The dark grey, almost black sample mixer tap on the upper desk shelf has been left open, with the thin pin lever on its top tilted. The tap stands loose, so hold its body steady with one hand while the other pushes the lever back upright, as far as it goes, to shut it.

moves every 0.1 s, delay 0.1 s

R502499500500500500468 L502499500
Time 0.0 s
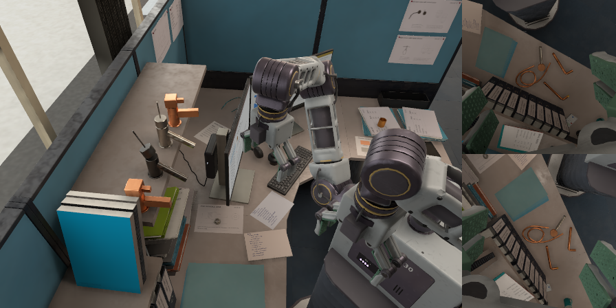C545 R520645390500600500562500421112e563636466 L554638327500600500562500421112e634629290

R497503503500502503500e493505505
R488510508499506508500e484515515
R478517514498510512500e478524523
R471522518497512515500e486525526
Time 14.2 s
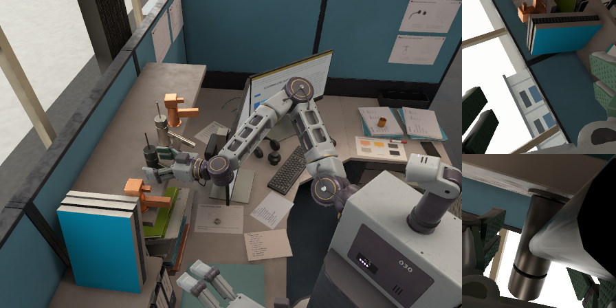C545 R434695436405514529470500404085e555670494 L485645309431540560529592472112e618658259

R524491493500501499500
R532486491500501498500
R535478489499500495500e515498503
R536469489497500492500e515499504
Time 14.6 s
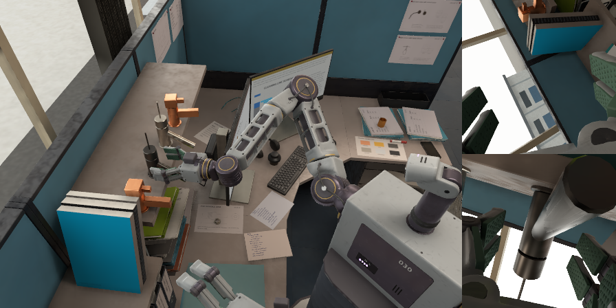C545 R443692434406516530470500405085e560668495 L485645309431540560529592472112e619658259

R533465490497500491500e511499502
R529466491497500491500
R524470493498500492500
R519475494498500494500
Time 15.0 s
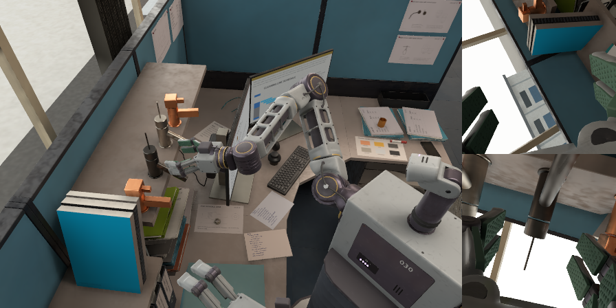C545 R457679429408528529470500405085e567667496 L485645309431540560529592472112e618658259

R513483496498500496500
hold
hold
R502498500
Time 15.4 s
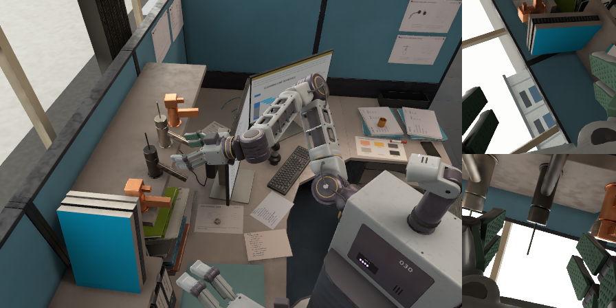C545 R462672428410535528470500405085e567667496 L485645309431540560529592472112e618658259

hold
hold
hold
hold
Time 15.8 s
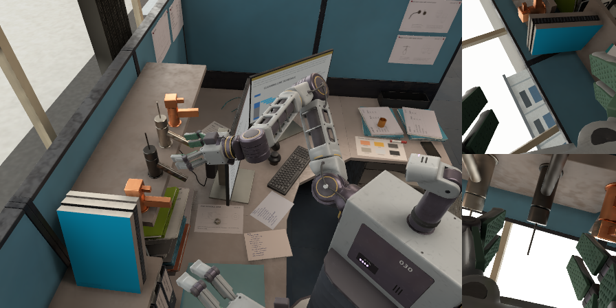C545 R462672428410535528470500405085e567667496 L485645309431540560529592472112e618658259

hold
hold
hold
hold
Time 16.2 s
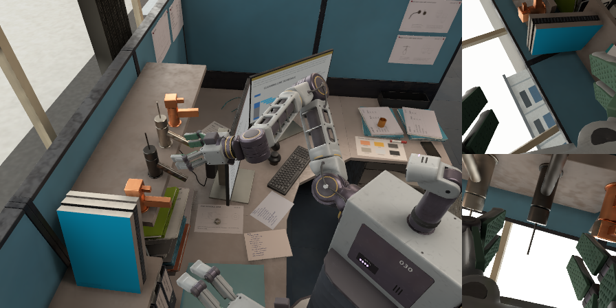C545 R462672428410535528470500405085e567667496 L485645309431540560529592472112e618658259

done
